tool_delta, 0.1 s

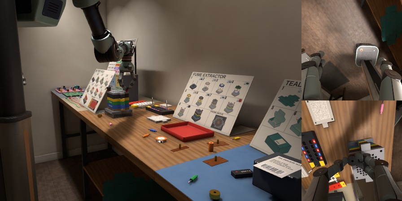R -142 170 1400, 0 100 0, -92 0 -40, 16, tips 0 -17 145, 12 16 146, -12 17 147. L -759 129 1278, 0 100 0, 99 0 -14, 126, tips 0 75 145, 12 -74 147, -12 -74 147. Base. Camera 350, 0 18 98, 100 0 0

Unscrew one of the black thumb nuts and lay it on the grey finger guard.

R500499499500500439485t500503499i500498499m500497499 L500500500500500500500 B500500500
